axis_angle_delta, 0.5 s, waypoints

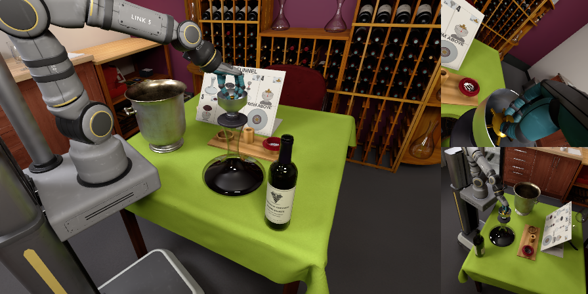R 430 -144 330, 8 -3 -100, 93 -36 9, 7, tips 13 29 104, 18 49 105, 4 47 105. Base. Camera -48 -647 611, 54 64 -55, 75 -66 -4

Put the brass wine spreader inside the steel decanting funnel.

position: 0.1 0.0 -0.9; rotation: -0.02 -1.00 -0.02 0.1; gripper: 0.7; thumb: 0.0 -0.1 0.0; index: 0.0 0.1 0.0; middle: 0.0 0.1 0.0
base: 0.0 0.0 0.0
